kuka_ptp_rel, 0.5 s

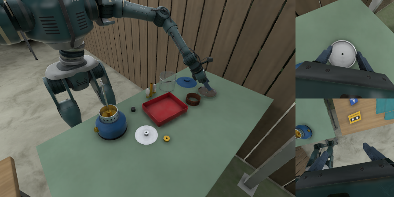R joints 153 -12 118 104 30 75 113, 323 -446 453, 0 0 -100, 0 -100 0, 110. L joints 70 62 -107 68 39 -36 87, 551 579 64, 51 43 -74, 65 -76 0, 75. Torso joints 438. Base. Camera 858 -179 570, -58 50 -65, 65 76 0

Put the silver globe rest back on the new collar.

L: PTP_REL {A1 -4.61, A2 -4.76, A3 0.56, A4 -8.20, A5 -0.99, A6 4.17, A7 1.65}
